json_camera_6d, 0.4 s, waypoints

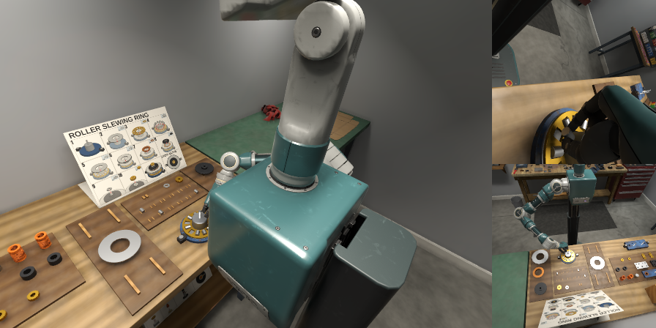R -123 204 930, -41 75 53, -3 56 -82, 2, tips 15 36 124, 16 60 126, 7 44 68, -10 41 60, -22 41 55. Base. Camera 757, 11 -82 -57
{"arm": {"position": [-0.123, 0.204, 0.930], "rotation": [0.912, 0.352, 0.210, -0.028, 0.565, -0.825], "gripper": 0.002, "thumb": [0.015, 0.036, 0.124], "index": [0.016, 0.060, 0.126], "middle": [0.007, 0.044, 0.068], "ring": [-0.010, 0.041, 0.060], "little": [-0.022, 0.041, 0.055]}, "base": [0.000, 0.000, 0.000]}

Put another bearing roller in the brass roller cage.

{"arm": {"position": [-0.122, 0.212, 0.935], "rotation": [0.914, 0.330, 0.237, 0.012, 0.560, -0.828], "gripper": 0.001, "thumb": [0.016, 0.041, 0.123], "index": [0.016, 0.056, 0.124], "middle": [0.007, 0.044, 0.068], "ring": [-0.010, 0.041, 0.060], "little": [-0.021, 0.041, 0.055]}, "base": [0.000, 0.000, 0.000]}
